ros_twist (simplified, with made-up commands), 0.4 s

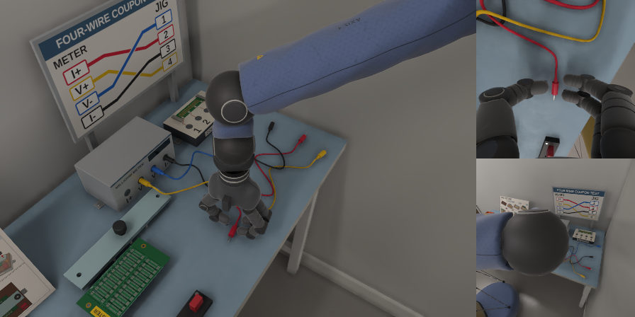R 609 -386 17, 0 -1 -100, -86 -50 0, 22, tips 0 -23 159, 15 21 160, -15 22 160. Base. Camera 230 -89 759, 53 -43 -73, -63 -78 0

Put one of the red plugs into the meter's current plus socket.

twist: {linear: {x: 0.001, y: -0.002, z: -0.035}, angular: {x: 0.00, y: 0.00, z: -0.02}}
gripper: {position: 0.022}
thumb: {thumb_x: 0.000, thumb_y: 0.000, thumb_z: 0.000}
index: {index_x: 0.000, index_y: 0.000, index_z: 0.000}
middle: {middle_x: 0.000, middle_y: 0.000, middle_z: 0.000}
cmd_vel: {linear: {x: 0.000, y: 0.000}, angular: {z: 0.000}}
